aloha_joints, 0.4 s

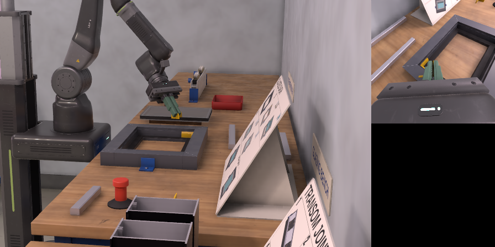R joints 2 24 114 94 -33 119, 460 -131 99, 52 -56 -64, -74 -67 0, 4. Torso joints 413. Base. Camera 731 -1943 495, -13 96 -23, 99 13 1
[0.033, 0.416, 1.990, 1.632, -0.579, 2.082, 0.03, 0.413, 0.000, 0.000, 0.000]

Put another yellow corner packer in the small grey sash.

[0.051, 0.399, 2.019, 1.878, -0.734, 2.089, 0.00, 0.413, 0.000, 0.000, 0.000]
